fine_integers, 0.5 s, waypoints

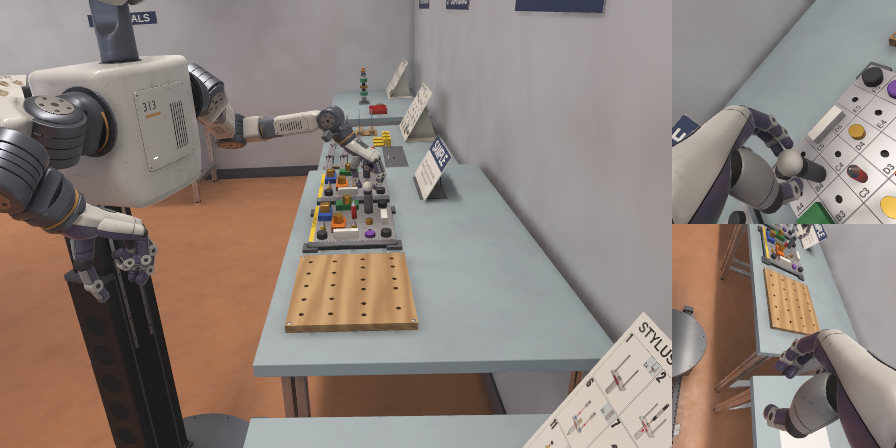R 295 -381 255, 0 0 -100, 26 97 0, 39, tips 15 20 124, 24 74 126, 6 74 125, -10 40 66, -22 39 59. L 400 536 98, 1 1 -100, -100 -2 -2, 34, tips 16 -22 124, 24 -72 125, 7 -70 125, -10 -43 56, -22 -41 51. Base. Camera 792 -872 589, -31 87 -39, 95 31 -5
29484,-38116,25459,-4055,-31129,-74,3945,1516,1958,12422,2398,7413,12565,649,7393,12501,-1004,4018,6606,-2163,3949,5943,40031,53586,9791,-22296,21845,-18,3374,1555,-2244,12382,2387,-7224,12473,696,-7013,12521,-1002,-4290,5622,-2192,-4136,5088,0,0,0

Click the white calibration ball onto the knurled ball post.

29483,-38129,25448,-4055,-31128,-76,3950,1530,1947,12424,2326,7407,12566,656,7449,12490,-1006,4023,6621,-2145,3973,5914,40015,53579,11858,-22293,21844,-19,4134,1558,-1873,12475,2387,-7524,12573,673,-7491,12519,-995,-3951,6434,-2159,-3888,5852,0,0,1
